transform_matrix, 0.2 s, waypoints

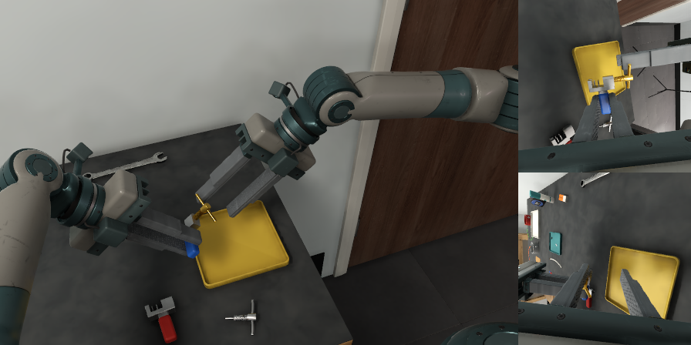R 550 357 889, 6 70 -71, -4 -71 -71, 60. L 491 426 882, -6 -71 -71, -6 -70 71, 18. Camera 12 473 1506, 67 -23 -71, -34 -94 0
right matrix: 0.998 -0.039 0.057 0.550 -0.068 -0.706 0.705 0.357 0.012 -0.707 -0.707 0.889; gripper: 0.060
left matrix: 0.996 -0.064 -0.061 0.491 -0.088 -0.702 -0.706 0.426 0.002 0.709 -0.705 0.882; gripper: 0.018

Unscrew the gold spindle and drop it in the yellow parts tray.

right matrix: 0.997 -0.039 0.062 0.532 -0.072 -0.705 0.706 0.371 0.016 -0.708 -0.706 0.903
left matrix: 0.996 -0.065 -0.062 0.491 -0.090 -0.702 -0.706 0.425 0.003 0.709 -0.705 0.883; gripper: 0.000
